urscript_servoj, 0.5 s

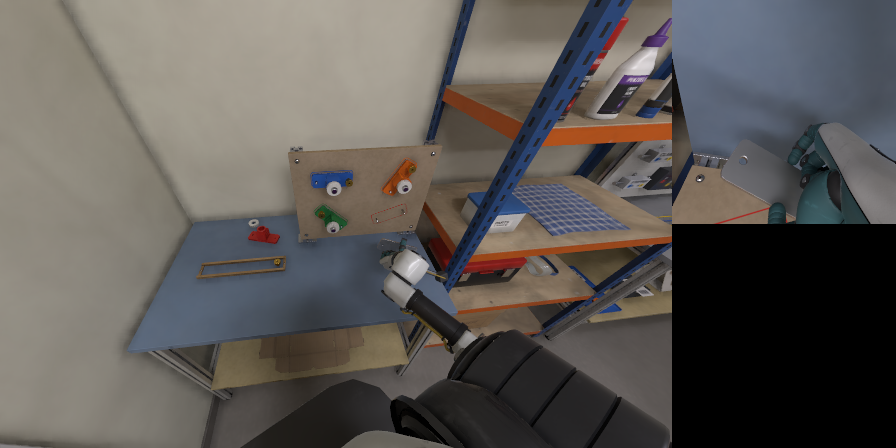R joints -16 38 110 -1 -58 -106, 416 -501 948, 73 -67 -13, 8 27 -96, 28, tips 16 18 108, 16 77 108, 6 45 63, -10 43 56, -22 41 51. Torso joints 434. Base. Head -30 42. Camera 63 -47 1544, 64 -37 -67, -50 -87 0
servoj([-0.2829, 0.6554, 1.9259, -0.0092, -1.0043, -1.8585])
rq_move(181)
set_thumb([0.016, 0.018, 0.108])
set_index([0.016, 0.077, 0.108])
set_middle([0.006, 0.045, 0.063])
set_ring([-0.010, 0.043, 0.056])
set_little([-0.022, 0.041, 0.051])
set_torso([0.434])
set_base([0.000, 0.000, 0.0000])
set_head([-0.5212, 0.7321])

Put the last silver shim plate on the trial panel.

servoj([-0.2902, 0.7032, 1.8448, -0.0978, -0.9614, -2.1196])
rq_move(221)
set_thumb([0.016, 0.034, 0.102])
set_index([0.019, 0.058, 0.101])
set_base([0.000, 0.000, -0.0006])
